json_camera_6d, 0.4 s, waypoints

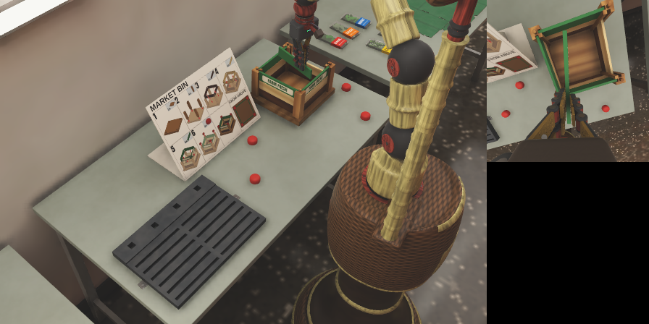R 210 -356 1985, 3 69 73, 81 -44 38, 7. Base. Camera 2306, 0 -67 -75
{"arm": {"position": [0.210, -0.356, 1.985], "rotation": [-0.583, -0.579, 0.570, 0.812, -0.441, 0.382], "gripper": 0.007}, "base": [0.000, 0.000, 0.000]}

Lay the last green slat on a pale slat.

{"arm": {"position": [0.284, -0.456, 2.084], "rotation": [-0.764, -0.452, 0.459, 0.644, -0.576, 0.504], "gripper": 0.000}, "base": [0.000, 0.000, 0.000]}
